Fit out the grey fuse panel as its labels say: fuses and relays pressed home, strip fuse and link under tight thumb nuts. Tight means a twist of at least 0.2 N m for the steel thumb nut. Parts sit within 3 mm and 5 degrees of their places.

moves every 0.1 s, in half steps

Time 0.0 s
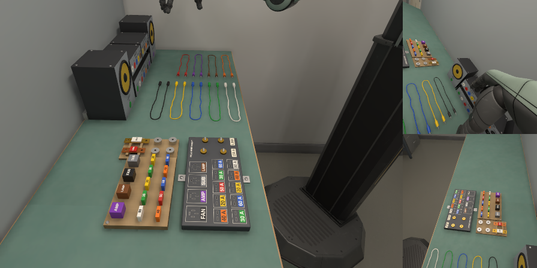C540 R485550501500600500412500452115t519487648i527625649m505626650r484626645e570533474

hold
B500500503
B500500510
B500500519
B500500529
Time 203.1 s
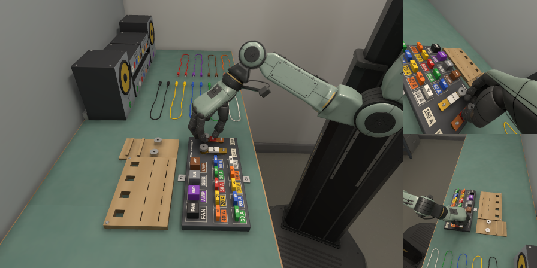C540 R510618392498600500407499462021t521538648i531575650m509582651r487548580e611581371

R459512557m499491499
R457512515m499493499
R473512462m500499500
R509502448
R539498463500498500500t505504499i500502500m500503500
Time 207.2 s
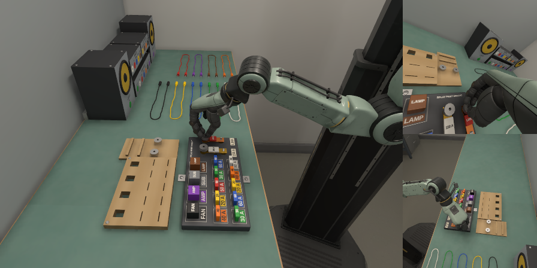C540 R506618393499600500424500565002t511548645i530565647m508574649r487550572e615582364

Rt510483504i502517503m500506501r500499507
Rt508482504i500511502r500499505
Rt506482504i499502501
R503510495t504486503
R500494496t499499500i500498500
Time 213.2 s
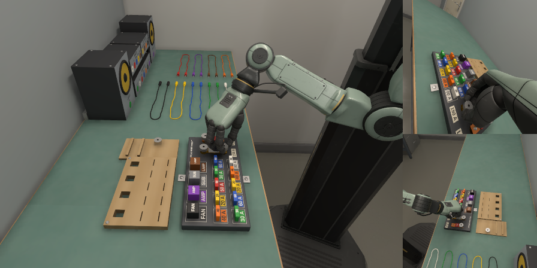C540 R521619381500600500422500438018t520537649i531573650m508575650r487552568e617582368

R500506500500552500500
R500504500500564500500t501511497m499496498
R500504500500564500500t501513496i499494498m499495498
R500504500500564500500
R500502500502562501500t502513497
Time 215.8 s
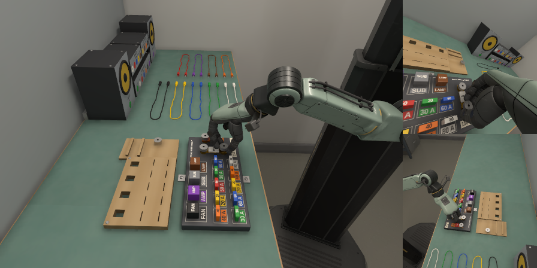C540 R521619381499600500424500565023t523535649i531575650m508579650r487552568e631583362

Rt500499500m500499500
R500500500499498497500m500499500
R500494500501478498500
R499486502500454500500
R502482501499444502500t497502500i499499500m501498500r500496512
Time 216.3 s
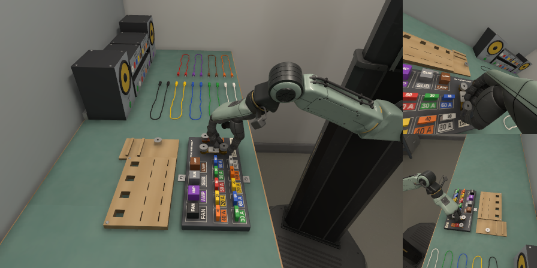C540 R521618381501600500414500551025t523533648i531577650m508578650r487552568e632582362

R500484500499442502500t497501500i499501500m501500500
R500492500500442500500t498512497i499495499m500494498r500498508
R497494501500442500500t499501500i500499500m500498500r500500503
R499498502500440500500t500502500m500499500
R500502500500438500500t501514496i499493498m499493498r500500499
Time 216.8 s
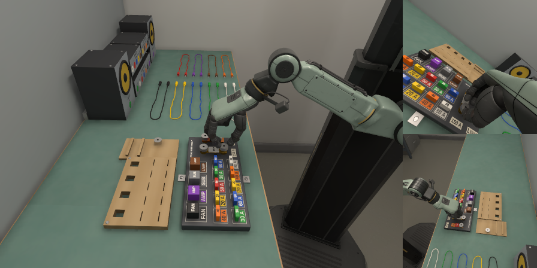C540 R521615381500600500400500498017t520538648i530575649m508575649r487548579e630583362

R500504500498438499500t500498501i500500501m500500501r500500501
R498506508498448499500t500503499i500498499m500497499r500500499
R494512522500472500500t499491503i501504502m501504502r500500501
R488516521500492500500i501502501
R486512497i500503501
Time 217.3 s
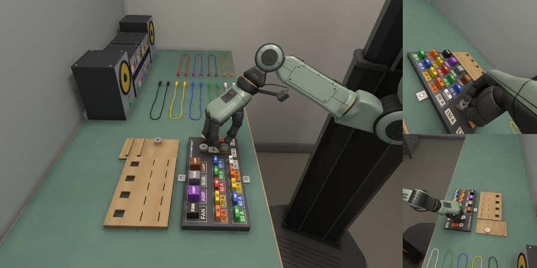C540 R519617384500600500407499462016t520539648i531574650m508574650r487548579e621582365

R496508470m500501500
R527502453
R548504463
R539504508t506506499
R511502550t501502499i500499500m499495498
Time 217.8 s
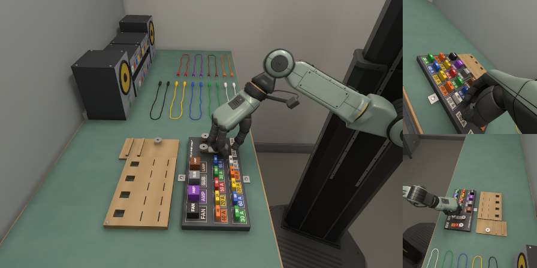C540 R525618378499600500408499462024t520537649i531575650m510585652r487548580e628583362

R473504565m498488497
R454504545m498482495
R466504499i497490498
R497500452m501500500
R534498436i500499500m500503501
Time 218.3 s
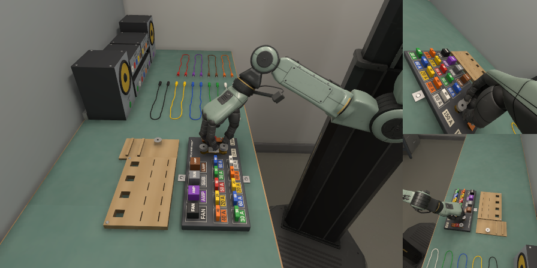C540 R518618382500600500407500462018t515535648i530574650m508571649r487548580e621582365

R551498458m500503501
R538502510t506506500i501501500
R510504552t501501500i500501500
R472506567m499489497
R456504546m499483495
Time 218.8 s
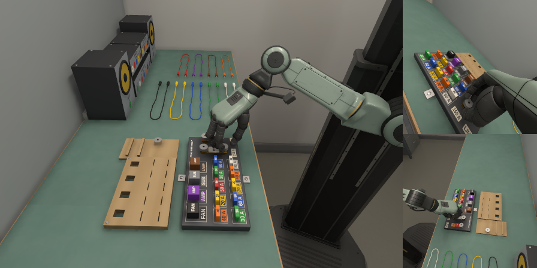C540 R522618383499600499408499462024t520538649i533583652m508580651r487548580e623582364

R466502499i497490498
R495500451m500499500
R533498438i500499500m500503501
R550500460
R538502510t506506499
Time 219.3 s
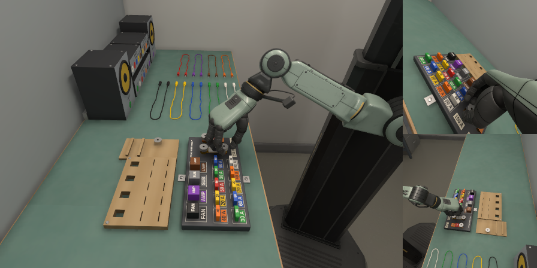C540 R524618377500600500407500462021t519536649i530574650m508579651r487548580e627583363

R510502552t501502500
R471504568m499489497
R455504548m499482495
R466504499i497491498m500491498
R497500452i499495498m500499500
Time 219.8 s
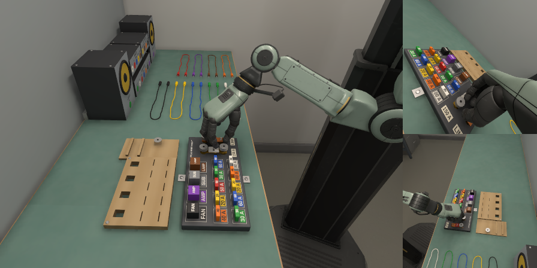C540 R518619385500600499407500462016t520538649i531575650m508572649r487548580e620582366

R533498438i500499500m500503501
R551498458
R538500510t506506499
R510504552t501501500
R474504563m498489497
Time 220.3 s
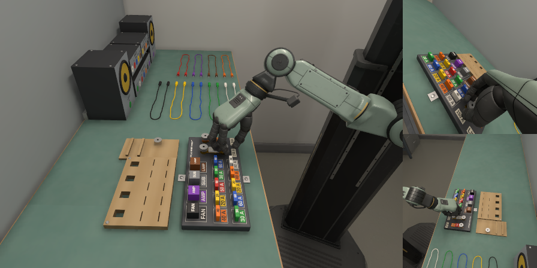C540 R524618380499600500408499462024t520538649i531575650m510588653r487548580e627583363

R458504550m498483495
R473504531i497492498m499490497
R494500510i498493498m500499500
Ri500499499m500502501
Rm500503501
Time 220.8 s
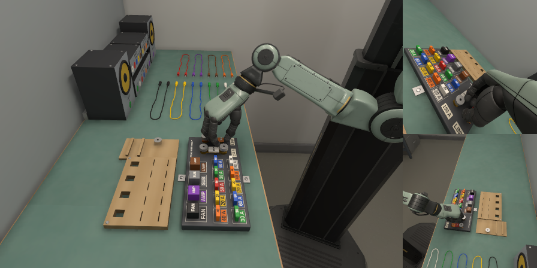C540 R519619387500600500407500463017t520537649i530574650m508573649r487548580e620582366

Ri501501500
R498500499
R495500481
R492500457
R514500446
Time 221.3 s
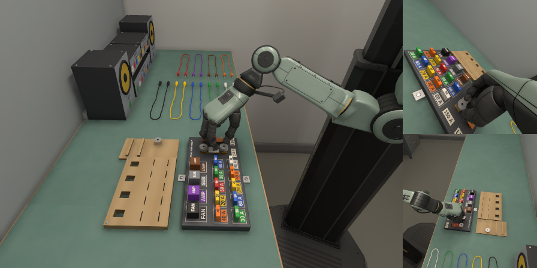C540 R518619383500600500407500463020t517535649i531575650m508574650r487548580e621582365

R545500449
R547502485t508507499
R529502535t503504499
R491504561t500501500m500492498
R457506563m499484495
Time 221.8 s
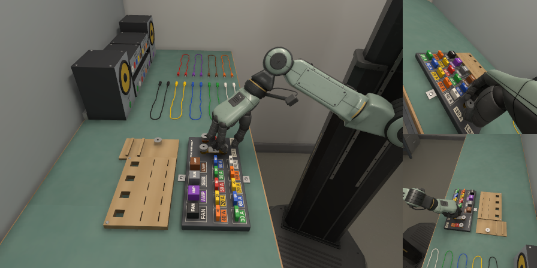C540 R524618382499600499408499462025t520538649i533579651m508585653r487548580e625582363

R457504527i498495499m500484495
R479502472i497491498m500497499
R515498442i499498500m500502501
R546498443
R547500483t507506499
